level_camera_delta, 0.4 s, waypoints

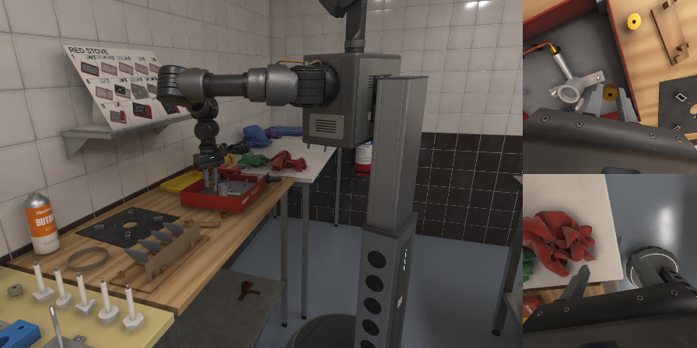R 275 381 1649, -8 98 15, 93 13 -34, 76. L -207 410 1212, 0 100 0, -79 0 -61, 24. Camera 513, -1 30 95, 100 2 0

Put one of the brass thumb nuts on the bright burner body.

R500499500 L517535522500478500476
